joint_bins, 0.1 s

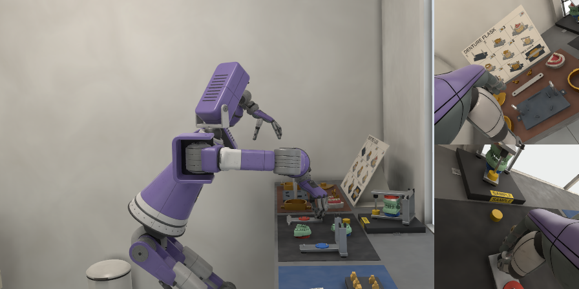R joints 120 13 -101 101 58 -104 132, 513 -14 30, 0 1 -100, 71 -70 0, 8, tips 15 36 123, 21 60 125, 4 58 125, -12 54 122. L joints -32 74 113 124 100 -98 19, 319 419 292, 0 0 -100, -100 0 0, 96, tips 15 12 123, 21 -106 124, 4 -106 125, -13 -107 122. Torso joints 338. Base. Camera 344 -1876 558, -11 99 -12, 99 11 -6

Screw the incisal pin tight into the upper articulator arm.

135 116 120 106 156 126 157 0 128 128 128 128 128 128 128 128 128 128 128 128 128 129 129 127 128 127 128 255 128 128 128 128 128 128 128 128 128 128 128 128 127 128 128 128
